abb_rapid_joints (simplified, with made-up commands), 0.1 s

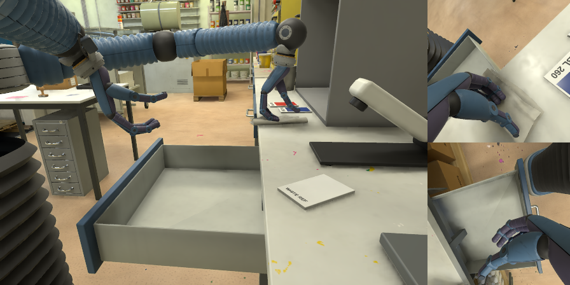R joints 115 21 -92 133 -111 80 89, 541 125 970, 83 44 -34, -29 -16 -94, 52, tips 15 8 144, 23 75 142, 6 75 142, -10 76 137. L joints 106 46 -94 76 100 -102 -149, 868 407 889, 43 1 -90, 90 1 43, 53, tips 15 -8 144, 23 -76 142, 6 -76 142, -10 -76 138. Torso joints 226. Camera 748 -465 1111, -12 93 -35, 99 12 -3
T_ROB_R: MoveAbsJ [115.2,20.6,-92.4,133.4,-110.7,80.2,89.0], v10, fine, tool0;
T_ROB_R: g_MoveTo 52.5;
T_ROB_R: Set_thumb [14.7,7.5,143.8];
T_ROB_R: Set_index [23.0,75.2,142.0];
T_ROB_R: Set_middle [6.2,74.7,141.9];
T_ROB_R: Set_ring [-10.2,75.5,137.5];
T_ROB_L: MoveAbsJ [106.3,46.1,-93.8,76.1,100.2,-102.3,-148.6], v10, fine, tool0;
T_ROB_L: g_MoveTo 52.9;
T_ROB_L: Set_thumb [14.5,-7.6,144.0];
T_ROB_L: Set_index [23.4,-75.5,142.3];
T_ROB_L: Set_middle [6.2,-75.5,142.3];
T_ROB_L: Set_ring [-10.2,-75.8,137.6];
Set_torso [226.3];

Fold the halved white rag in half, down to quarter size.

T_ROB_R: MoveAbsJ [115.3,20.6,-92.3,133.5,-110.6,80.2,89.1], v10, fine, tool0;
T_ROB_R: g_MoveTo 53.0;
T_ROB_R: Set_thumb [14.8,7.2,143.7];
T_ROB_R: Set_index [22.9,75.5,142.1];
T_ROB_R: Set_middle [6.2,74.7,141.6];
T_ROB_L: MoveAbsJ [106.9,46.3,-93.3,76.4,100.1,-103.0,-148.6], v40, fine, tool0;
T_ROB_L: g_MoveTo 73.8;
T_ROB_L: Set_thumb [14.5,0.3,143.0];
T_ROB_L: Set_index [23.4,-90.0,142.3];
T_ROB_L: Set_middle [6.2,-90.0,143.0];
T_ROB_L: Set_ring [-10.2,-83.1,137.6];
